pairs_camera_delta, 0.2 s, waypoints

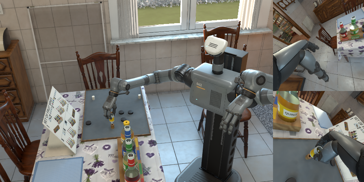R -167 166 2033, 4 85 53, -57 46 -69, 23, tips 16 25 123, 25 65 125, 6 64 124, -13 40 59. L 429 142 1367, 3 85 53, 78 -35 52, 96, tips 17 13 122, 29 -106 123, 6 -107 125, -18 -107 121. Base. Camera 1321, -4 -85 -53

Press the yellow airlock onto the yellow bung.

R: position x=+5 y=-29 z=-41 rotation rx=-0.2 ry=+0.3 rz=+0.0 grip=-14 thumb thumb_x=+3 thumb_y=+23 thumb_z=-7 index index_x=-1 index_y=-14 index_z=-5 middle middle_x=+0 middle_y=-11 middle_z=-5 ring ring_x=+0 ring_y=+0 ring_z=+0 | L: position x=+0 y=+0 z=+0 | base forward=+0 left=+0 turn_left=+0.0
